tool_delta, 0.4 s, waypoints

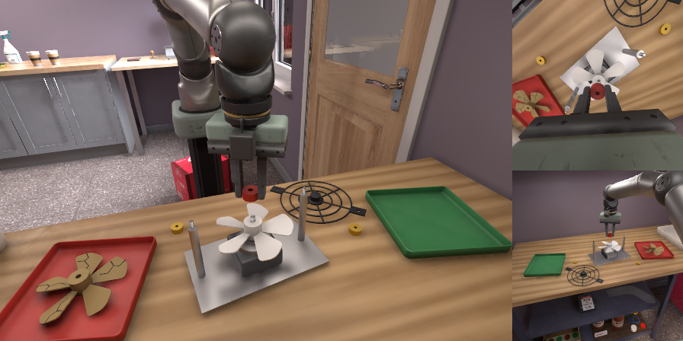R -17 250 370, -1 100 0, 98 1 -18, 26. Base. Camera 1258, -2 50 86, 100 3 0

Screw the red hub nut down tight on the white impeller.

R498502500500500500474
